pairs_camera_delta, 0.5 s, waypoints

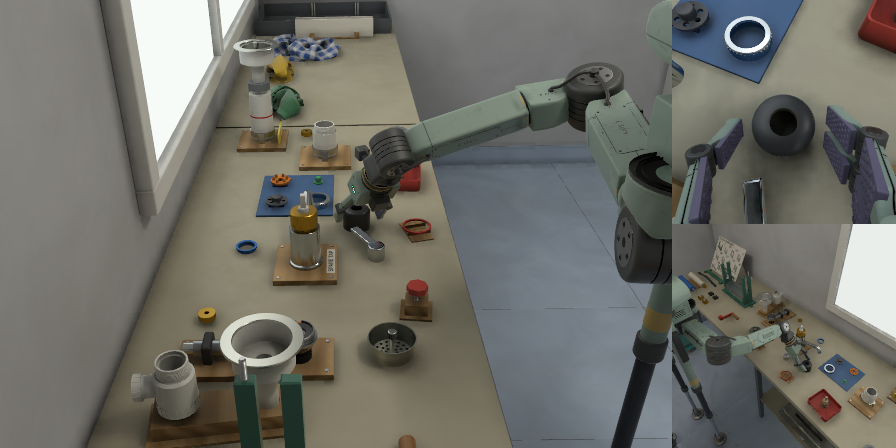R 48 -26 1442, -21 41 89, 93 -21 32, 78. Base. Camera 738, -2 -87 -50

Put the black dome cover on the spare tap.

position x=-3 y=+5 z=+11 rotation rx=+0.1 ry=-0.1 rz=+0.1
